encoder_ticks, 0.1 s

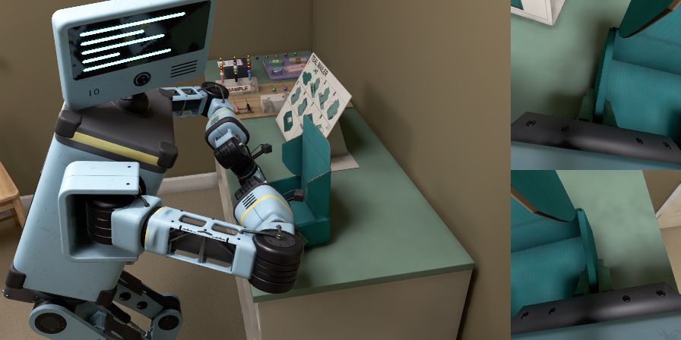R joints 109 30 -101 122 38 -83 94, 495 -85 38, 59 4 -81, 8 -100 1, 9. L joints 100 40 -95 130 33 -90 97, 465 144 28, 58 3 -81, 7 -100 1, 9. Torso joints 386. Base. Camera 232 -1115 918, 12 84 -53, 98 -17 -5
3286,2395,898,3440,2478,1102,3121,9,3188,2504,963,3533,2422,1025,3155,9,386,0,0,2048

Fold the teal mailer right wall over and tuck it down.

3285,2400,899,3443,2472,1106,3122,6,3183,2504,953,3530,2407,1024,3154,7,386,0,0,2048
